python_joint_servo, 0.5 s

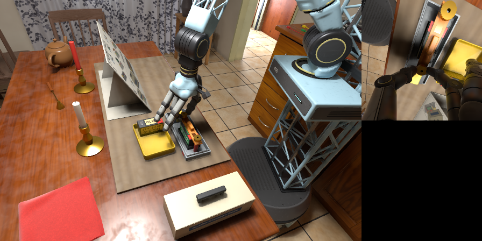R joints 17 34 35 123 -36 33 9, 586 115 101, 1 0 -100, 82 58 1, 20, tips 0 -23 175, 30 111 168, 0 20 178, -30 109 170. Torso joints 470. Camera 680 741 648, -10 -72 -68, -100 7 7
arm.servo_j([0.297, 0.597, 0.615, 2.142, -0.631, 0.578, 0.161])
arm.gripper.move(0.020)
arm.move_thumb(0.000, -0.023, 0.175)
arm.move_index(0.030, 0.111, 0.168)
arm.move_middle(0.000, 0.020, 0.178)
arm.move_ring(-0.030, 0.109, 0.170)
torso.move(0.470)

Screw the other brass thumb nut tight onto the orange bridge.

arm.servo_j([0.210, 0.564, 0.506, 2.142, -0.520, 0.547, 0.479])
arm.gripper.move(0.005)
arm.move_thumb(0.000, -0.004, 0.168)
arm.move_index(0.030, 0.099, 0.175)
arm.move_middle(0.000, -0.008, 0.165)
arm.move_ring(-0.030, 0.108, 0.169)
